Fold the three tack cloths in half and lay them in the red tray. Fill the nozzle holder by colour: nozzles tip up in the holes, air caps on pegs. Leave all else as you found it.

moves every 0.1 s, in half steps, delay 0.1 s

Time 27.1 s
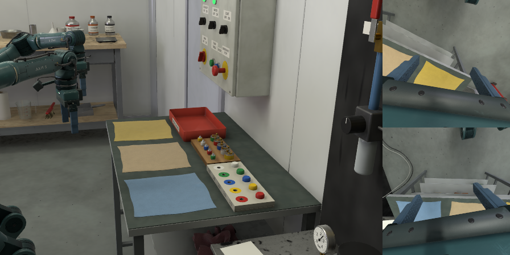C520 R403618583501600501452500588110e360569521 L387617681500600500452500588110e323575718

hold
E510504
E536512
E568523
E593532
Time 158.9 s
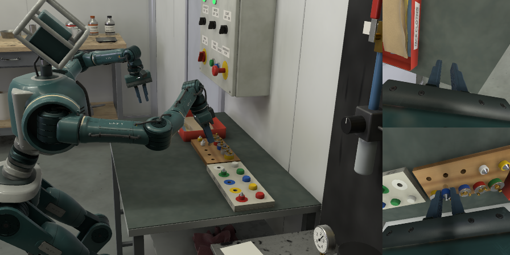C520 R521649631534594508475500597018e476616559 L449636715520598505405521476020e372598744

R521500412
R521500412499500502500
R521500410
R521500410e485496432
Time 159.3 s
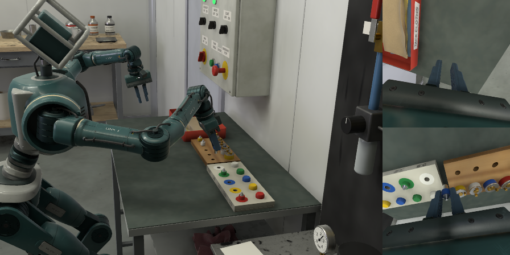C520 R525649615534594508475500597018e474618543 L449636715520598505405521476020e372598744

R521500410
R521500412
R520502416
R518502422
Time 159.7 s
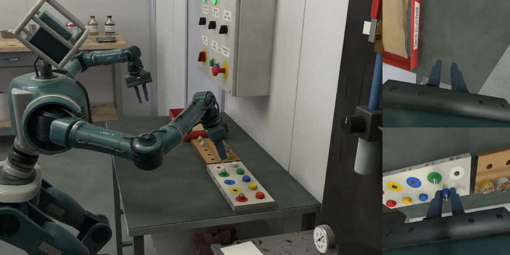C520 R530649595533594508475500597018e470618529 L449636715520598505405521476020e372598744

R516506432
R513512441
R509520459
R504528476
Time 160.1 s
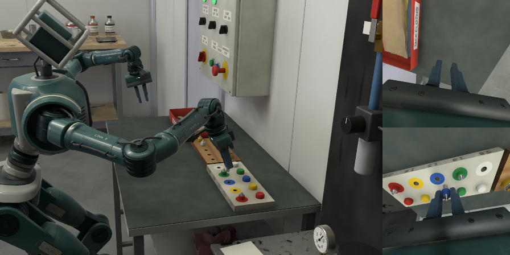C520 R534650578533594508475500597018e466618520 L449636715520598505405521476020e372598744

R503530490500500500497
R501524498500500500497
R500514500500500500497
R500506500500500500497
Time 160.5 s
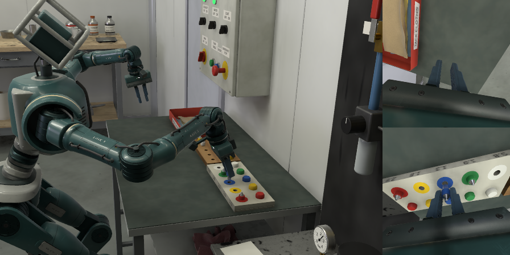C520 R534656575533594508475500597018e465621518 L449636715520598505405521476020e372598744

hold
hold
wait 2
R500502500
R500504500
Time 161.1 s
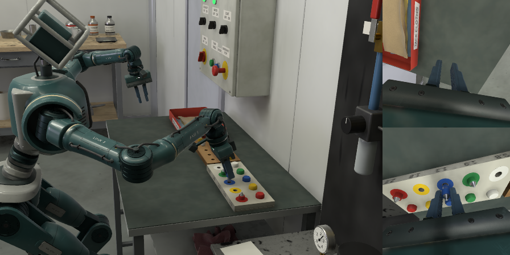C520 R534657575533594508475500597018e465621518 L449636715520598505405521476020e372598744

R502508501
R502510501
R500510500
R500510500
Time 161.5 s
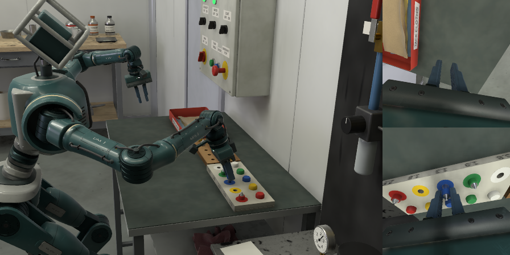C520 R535659575533594508475500597018e465622518 L449636715520598505405521476020e372598744

R500510500
R498510499
R498508499500500500497
R500506500500500500497
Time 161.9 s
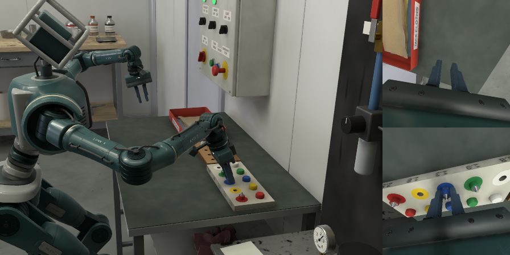C520 R535661575533594508475500597018e464622518 L449636715520598505405521476020e372598744

hold
R500500500500500500497
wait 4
R500500500500500500516
hold
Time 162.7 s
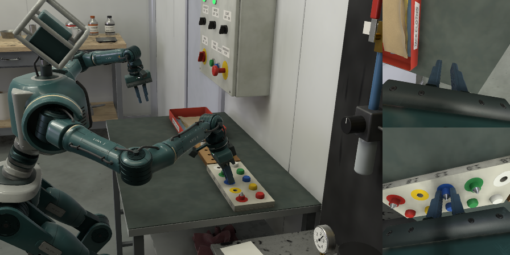C520 R535661575533594508475500597018e464623518 L449636715520598505405521476020e372598744

hold
hold
hold
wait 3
R500494500
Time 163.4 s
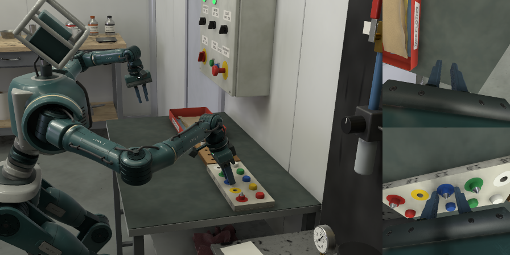C520 R535661575533594508475500597034e464623518 L449636715520598505405521476020e372598744

R500484500e502484499
R500474500e502482499
R499468502
R497466512
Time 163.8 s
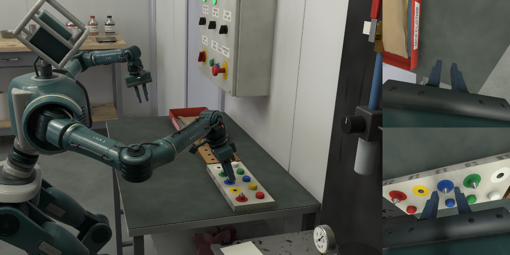C520 R534657575533594508475500597034e464620517 L449636715520598506405521476020e372598744

R494468523
R489476543
R486486560
R483494574
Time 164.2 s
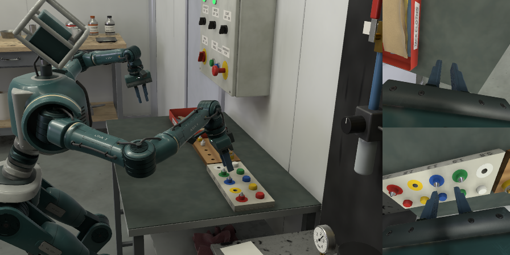C520 R533651582533594509475500597034e467618521 L449636715520598506405521476020e372598744

R481496580
R480498584
R480500584
R480502584e518494558
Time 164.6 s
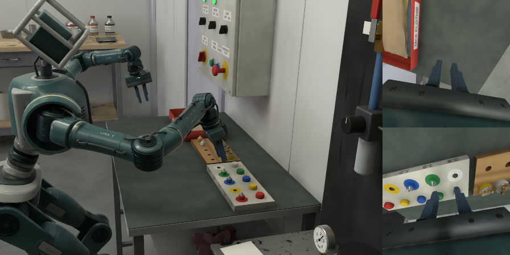C520 R529651599533594508475500597034e471619531 L449636715520598506405521476020e372598744

R480500584
R480498584
R480500584
R480500584
